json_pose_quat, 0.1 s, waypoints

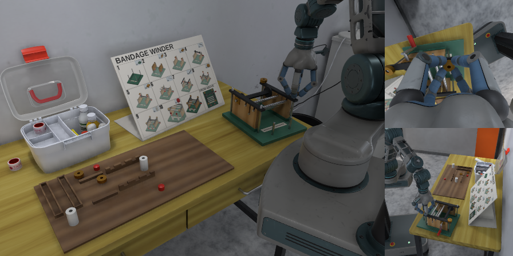R 255 -442 143, 0 0 -100, -14 99 0, 21, tips 0 -20 157, 20 0 156, 0 21 157, -20 0 157. Base. Camera 32 637 624, 44 -73 -52, -86 -52 0
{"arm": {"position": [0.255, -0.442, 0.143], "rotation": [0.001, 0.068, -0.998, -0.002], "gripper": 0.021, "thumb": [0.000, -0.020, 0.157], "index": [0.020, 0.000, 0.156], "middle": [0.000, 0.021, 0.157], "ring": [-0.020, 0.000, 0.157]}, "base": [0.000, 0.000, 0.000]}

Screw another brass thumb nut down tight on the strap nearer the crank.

{"arm": {"position": [0.255, -0.442, 0.139], "rotation": [0.000, 0.067, -0.998, 0.002], "gripper": 0.007, "thumb": [0.000, -0.013, 0.154], "index": [0.014, 0.001, 0.154], "middle": [-0.001, 0.012, 0.153], "ring": [-0.013, 0.001, 0.154]}, "base": [0.001, 0.000, 0.000]}
